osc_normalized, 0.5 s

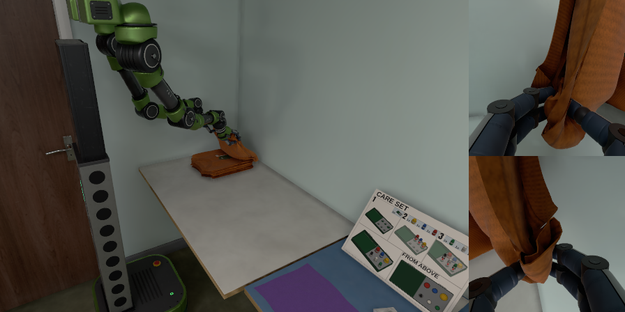R 718 108 224, 87 8 -49, 50 -5 87, 1, tips 0 -17 143, 12 1 145, -12 0 146. L 708 332 233, 86 -14 -48, -50 -6 -87, 6, tips 0 24 143, 12 1 144, -12 2 146. Base. Camera -211 -1359 919, 48 77 -42, 86 -52 3

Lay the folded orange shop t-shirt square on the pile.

[-0.228, -0.001, -0.195, -0.047, 0.032, 0.049, 1.00, 0.000, 0.000, 0.000, 0.000, 0.000, 0.000, 0.000, 0.000, 0.000, -0.241, -0.001, -0.206, 0.070, 0.032, -0.115, 1.00, 0.000, 0.000, 0.000, 0.000, 0.000, 0.000, 0.000, 0.000, 0.000, 0.000, 0.000, 0.000]
